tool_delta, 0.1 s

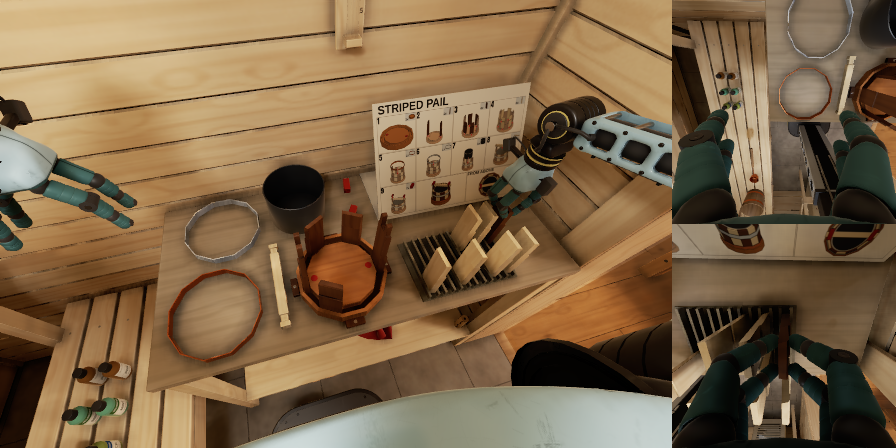R 385 502 409, 0 100 0, 97 0 26, 8, tips 19 -12 131, 19 12 131, -19 11 131, -19 -13 131. L -355 307 225, 0 100 0, 96 0 26, 112, tips 19 66 131, 19 -66 131, -19 -66 131, -19 66 131. Base. Head -15 54. Camera 1460, 0 81 58, 100 0 0

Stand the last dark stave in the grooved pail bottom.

R500500471500500500492t500516493i500479489m500475487r500524488 L500500500 B500500500
